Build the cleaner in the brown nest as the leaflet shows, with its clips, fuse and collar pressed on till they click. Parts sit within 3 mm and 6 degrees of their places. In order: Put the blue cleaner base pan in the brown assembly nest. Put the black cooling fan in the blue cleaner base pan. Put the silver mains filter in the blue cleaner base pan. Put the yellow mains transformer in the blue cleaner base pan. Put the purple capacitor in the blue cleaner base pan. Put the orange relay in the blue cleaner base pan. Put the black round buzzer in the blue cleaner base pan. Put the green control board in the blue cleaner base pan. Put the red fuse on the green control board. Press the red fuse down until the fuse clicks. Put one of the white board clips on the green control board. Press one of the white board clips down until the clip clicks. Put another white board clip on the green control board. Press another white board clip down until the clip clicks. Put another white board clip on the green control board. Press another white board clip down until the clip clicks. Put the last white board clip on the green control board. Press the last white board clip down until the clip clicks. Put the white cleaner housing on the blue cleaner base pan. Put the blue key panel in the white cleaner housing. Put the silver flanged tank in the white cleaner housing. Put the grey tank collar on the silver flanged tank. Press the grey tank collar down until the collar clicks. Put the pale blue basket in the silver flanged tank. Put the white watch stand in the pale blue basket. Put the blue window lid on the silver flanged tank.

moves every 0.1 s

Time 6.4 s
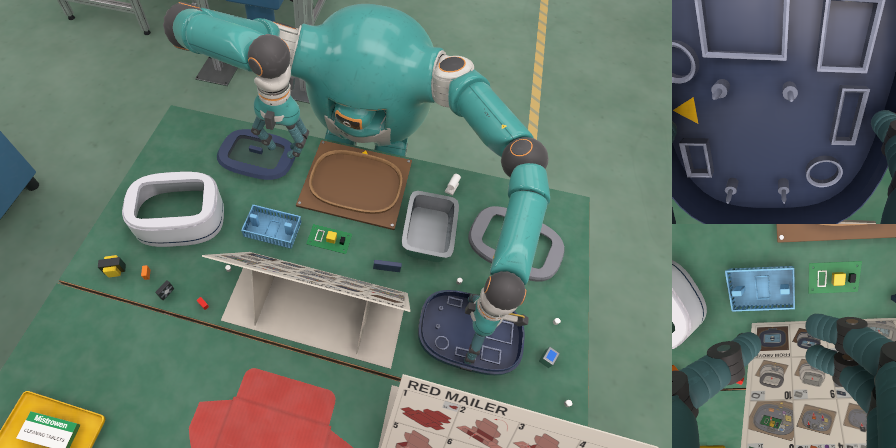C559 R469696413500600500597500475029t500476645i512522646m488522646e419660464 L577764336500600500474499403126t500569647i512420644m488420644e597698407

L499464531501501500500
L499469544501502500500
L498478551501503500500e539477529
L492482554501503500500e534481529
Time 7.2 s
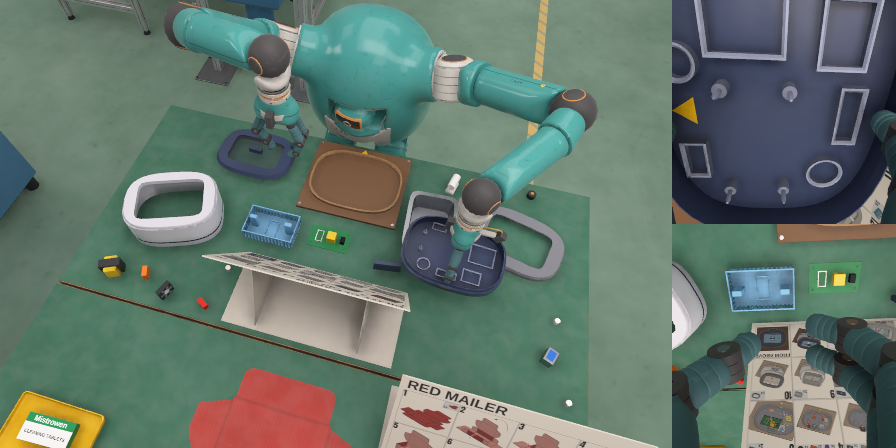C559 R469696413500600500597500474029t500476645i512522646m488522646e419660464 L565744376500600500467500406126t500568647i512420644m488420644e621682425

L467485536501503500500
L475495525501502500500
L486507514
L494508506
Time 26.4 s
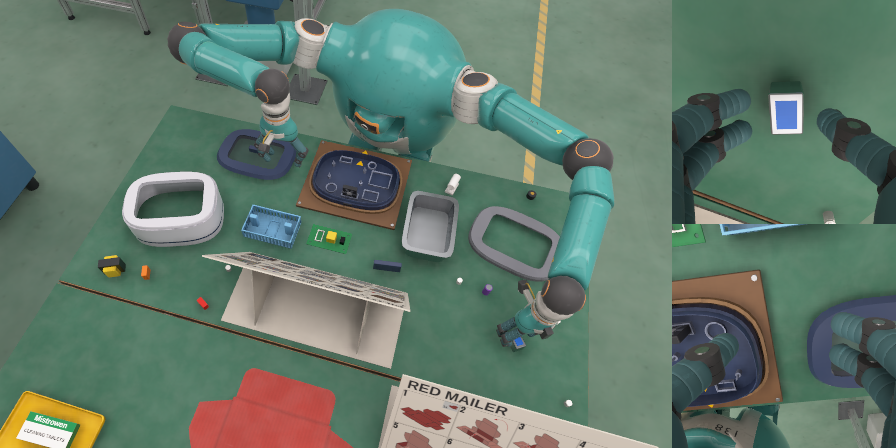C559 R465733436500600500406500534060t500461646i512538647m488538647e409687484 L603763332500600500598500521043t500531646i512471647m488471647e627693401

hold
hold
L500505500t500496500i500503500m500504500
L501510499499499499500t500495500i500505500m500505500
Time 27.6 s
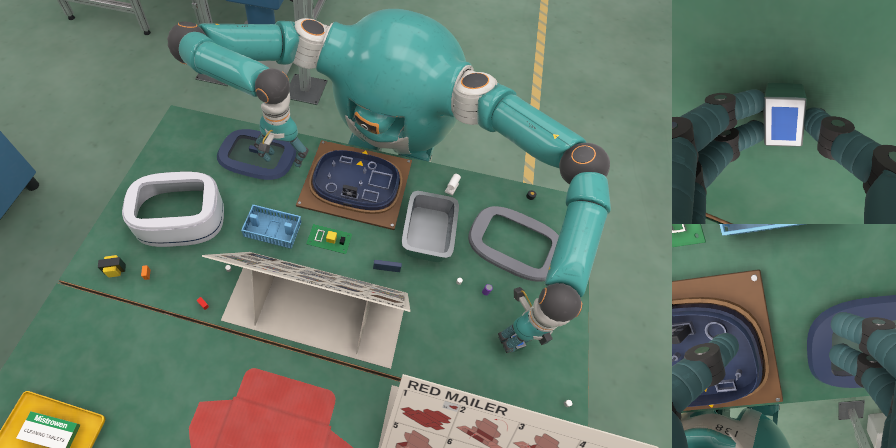C559 R465733436500600500406500534060t500461646i512538647m488538647e409686484 L604769331500600500595500530023t500521646i512480647m488481647e626695400

Lt500488495i500508497m500509497
Lt500480492i500513495m500514495
Lt500480492i500514495m500515494
Li500515495m500516494
Li500515494
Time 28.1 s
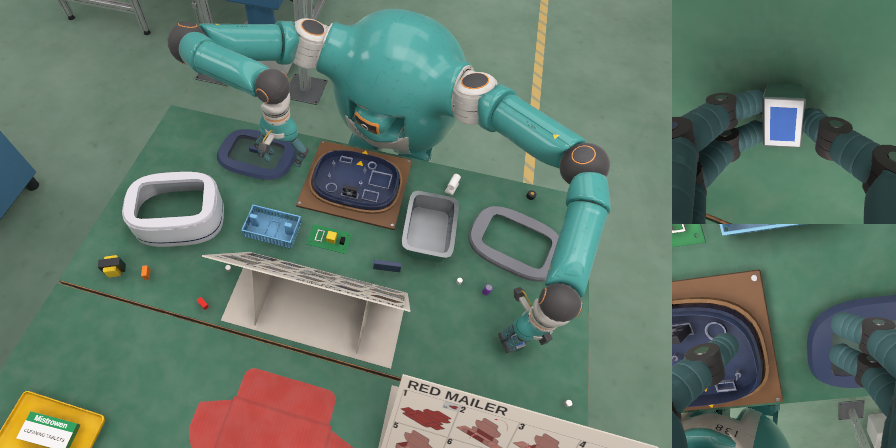C559 R465733436500600500406500534060t500461646i512538647m488538647e409687484 L604769331500600500595500530020t500519645i512481647m488481647e626695400

hold
hold
L498491502500502500500
L493482507500505500500
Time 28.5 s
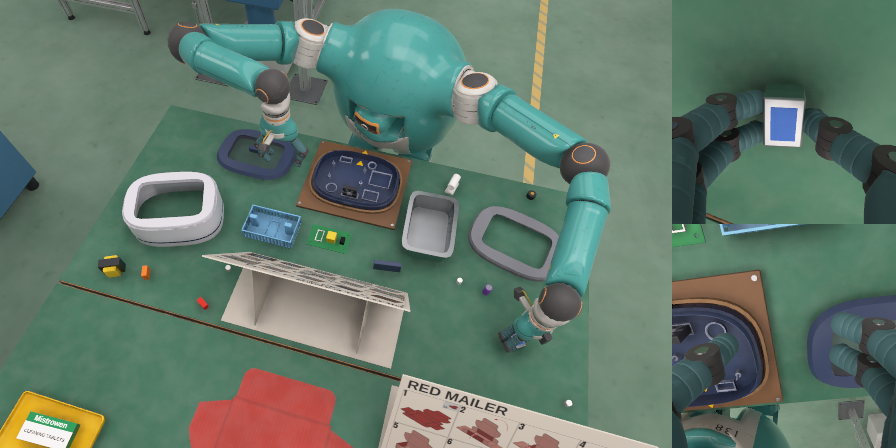C559 R465733435500600500406500534060t500461646i512538647m488538647e409687484 L604768331500600500596500529020t500519645i512481646m488481647e627695401

L482481518500514500500
L472484530500524500500
L466486538500530500500
L463487540500532500500
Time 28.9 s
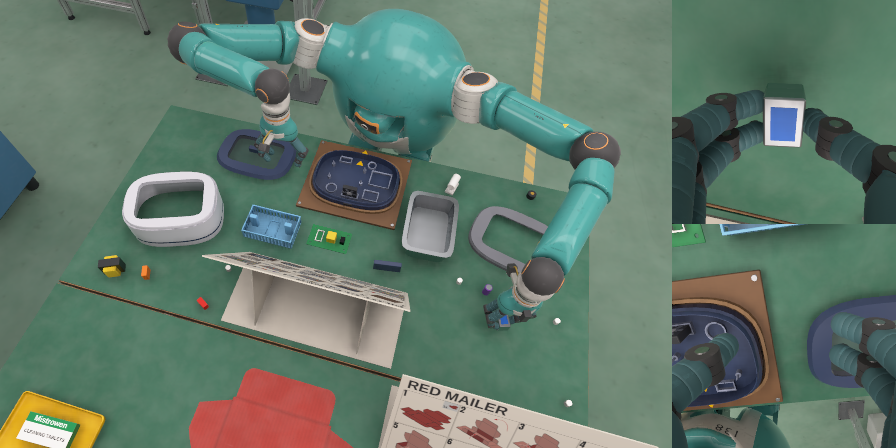C559 R465733436500600500406500534060t500461646i512538647m488538647e409687484 L593761343500600499600500498020t500519645i512481646m488481647e632691406

L464488538501531500500
L467490535501528500500
L475492527501521500500e500494502
L484495517501513500500e498493501
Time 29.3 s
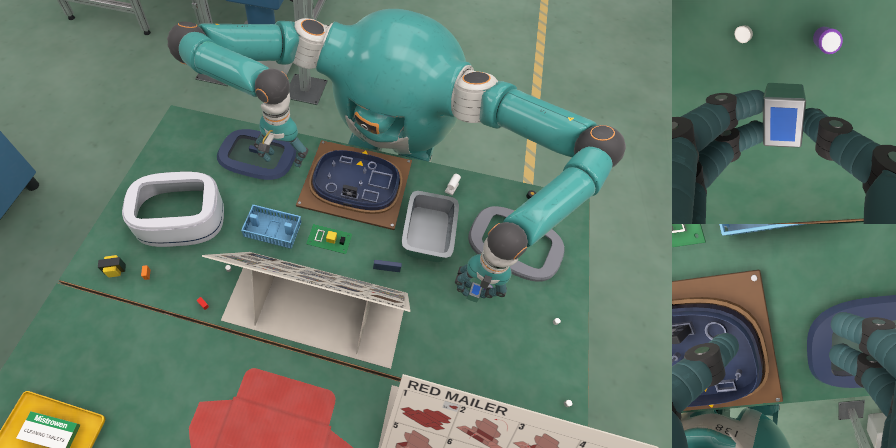C559 R465733436500600500406500534060t500461646i512538647m488538647e409686484 L579756357501600499591499458020t500519645i512481646m488481647e633689408

L492497508501507500500e499498500
Le500500500
L500500500
hold
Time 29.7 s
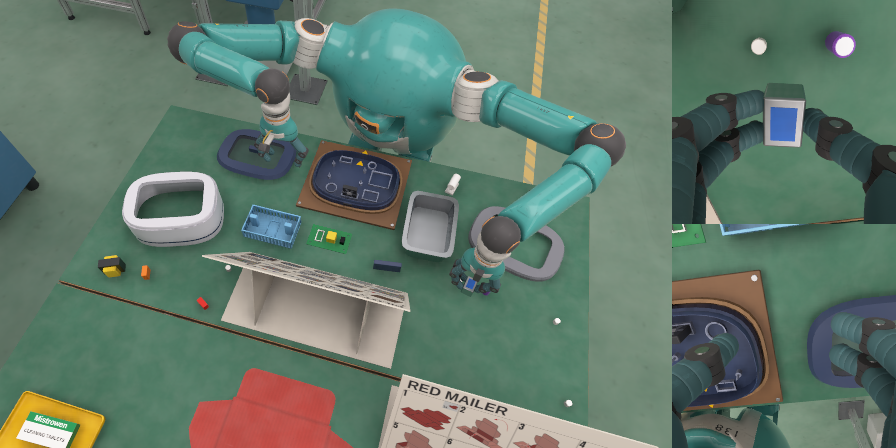C559 R465733436500600500406500534060t500461646i512538647m488538647e409686484 L577755359501600500588499452020t500519645i512481646m488481647e633688407

hold
B500497506
B500491516
B500485527
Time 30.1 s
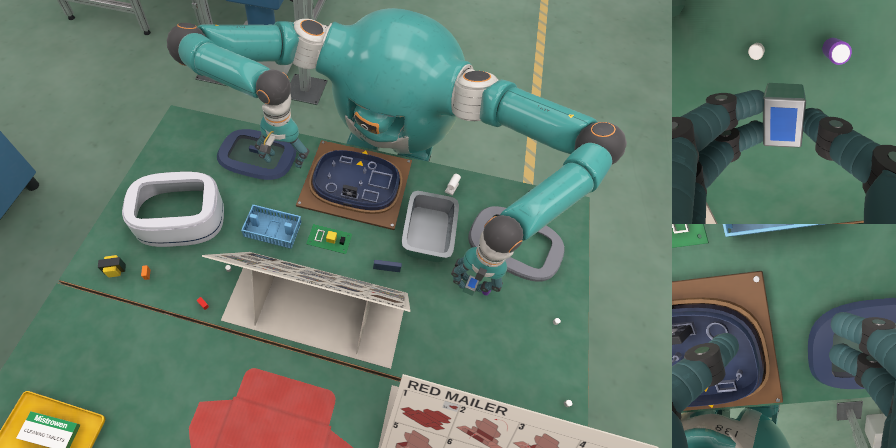C559 R465733434500600500405500532060t500461646i512538647m488538647e408686482 L579756361501600500589500454020t500519645i512481646m488481647e634688410

B500479537
B500474546
B500470553
B501467558
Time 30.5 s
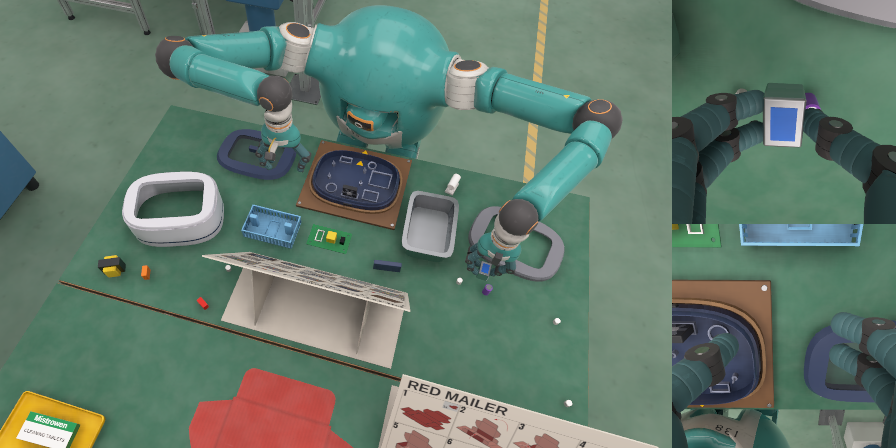C559 R467733430500600500402500519060t500461646i512538647m488538647e404686469 L589756371501600500594500467020t500519645i512481646m488481647e637688428

B501466561
B501465563
B501466562
B501467559
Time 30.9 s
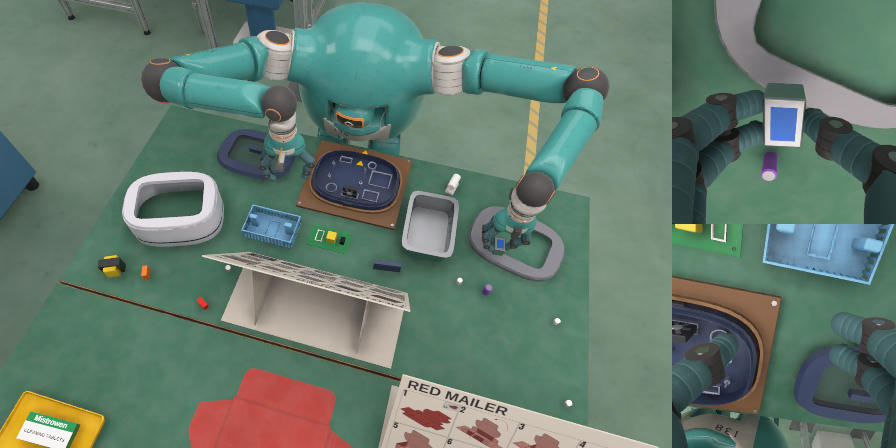C559 R469733423500600500400500500060t500461646i512538647m488538647e401686450 L600756389501600500599500485020t500519645i512481646m488481647e637688453

B500470553
B500474546
B500479539
B500484529
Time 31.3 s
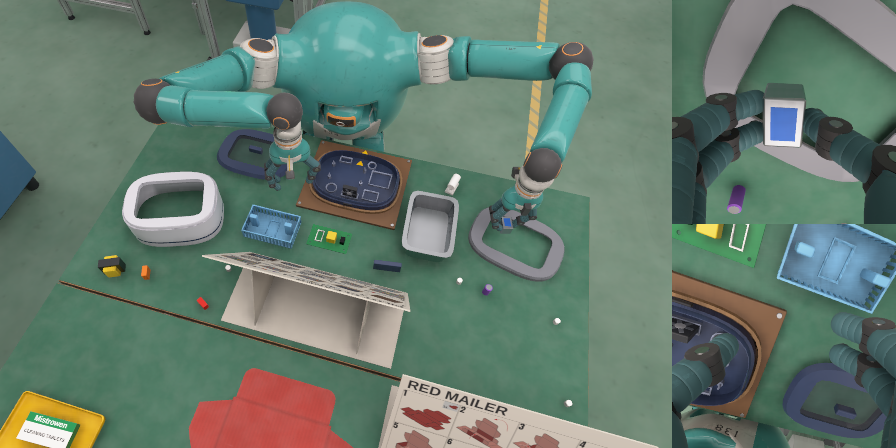C559 R472733418500600500401500485060t500461646i512538647m488538647e400686435 L607755403501600500600499500020t500519645i512481646m488481647e634688472

B500490518
hold
hold
hold
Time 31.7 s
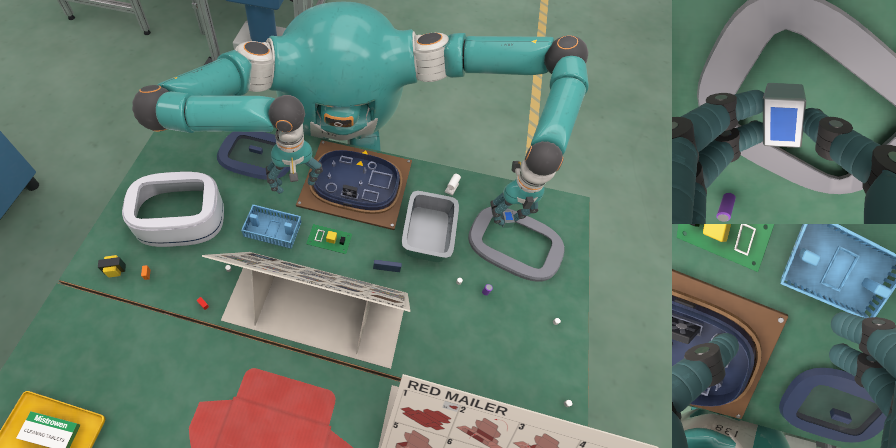C559 R473733417500600500402500482060t500461646i512538647m488538647e401686431 L608756406501600500600499503020t500519645i512481646m488481647e633688476

hold
hold
R489501497500504500500 L493493502500504500500
R477502493500509500500 L485488505500509500500
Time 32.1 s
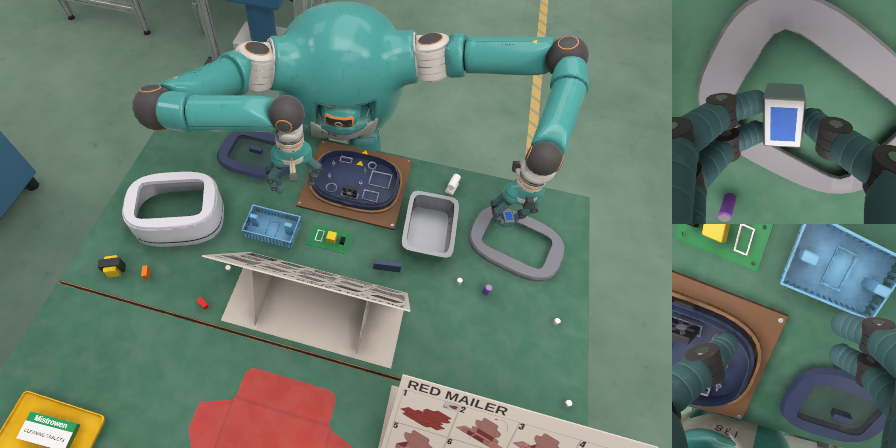C559 R472733416500600500401500485060t500461646i512538647m488538647e399687432 L607755407500600500600500501020t500519645i512481646m488481647e633688476

R462504488500514500500 L469490510500519500500
R452507484500519500500 L455496514500528500500
R445508481500522500500 L446499516500533500500
R441508480500522500500 L443499517500535501500
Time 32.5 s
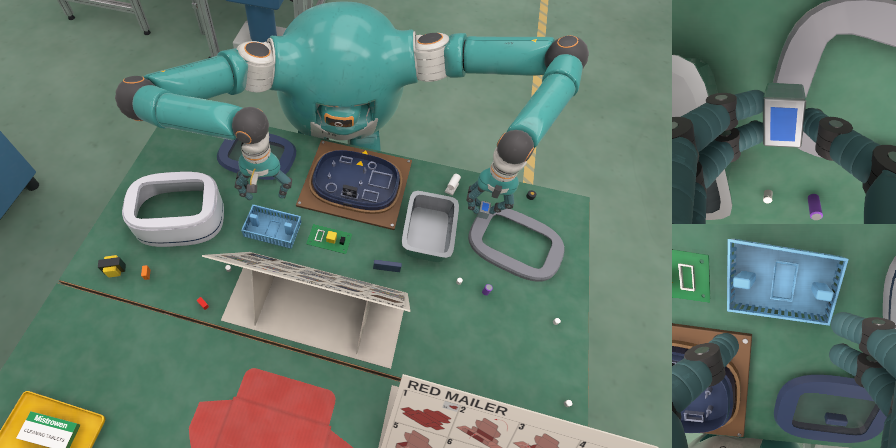C559 R452736410501600500401501511060t500461646i512538647m488538647e386690443 L590752412501600500593499464020t500519645i512481646m488481647e631687473

R440509480500523501500e474502532 L442499518501536501500e487491479
R442509481500523501500 L443499518501535500500e483489475
R442509480499523501500 L443499518500535500500e479490472
R441509481500522501500 L443500518500535501500e476491470
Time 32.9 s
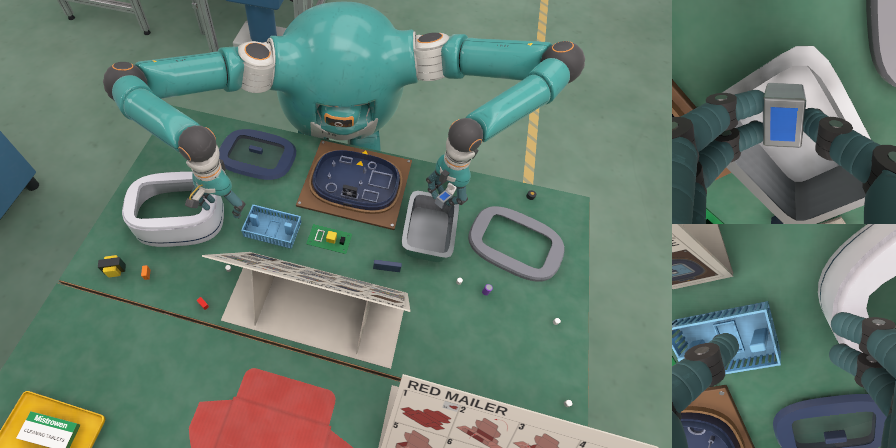C559 R427740401500600500410500544060t500461646i512538647m488538647e377691456 L564752420501600500561499421020t500519645i512481646m488481647e624683463

R441508480500523500500 L442499518501536501500e471490467
R442508480499523500500 L443499517501536501500
R441509480499523501500 L443499517500536501500
R442509481500522501500 L444501517500534501500
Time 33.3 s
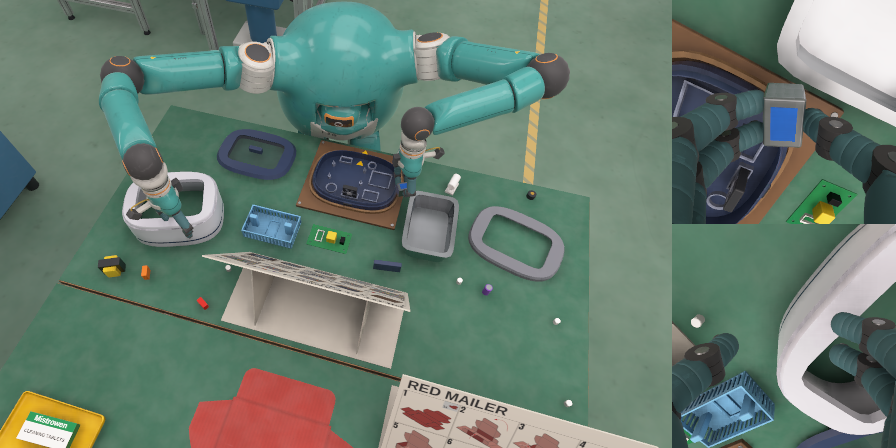C559 R400743392501600500431500572060t500461646i512538647m488538647e373693462 L539751427500600500511500401020t500519645i512481646m488481647e609679448

R442509481500522501500 L451510515500530500500e458498470
R442509480499523501500 L461520512500524500500
R442508480499523501500 L477523507500514501500
R443510480500522501500 L492521503501505501500
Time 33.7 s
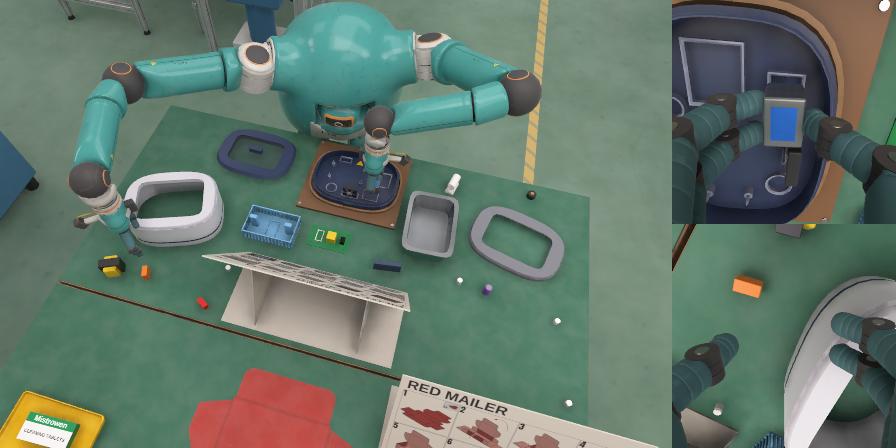C559 R374747384501600500460500592060t500461646i512538647m488538647e374695458 L522758433501600500475500403020t500519645i512481646m488481647e594681436

R451517482500519501500 L499513501
R461525486499516501500e510509479
R476526491499510501500
R491522496
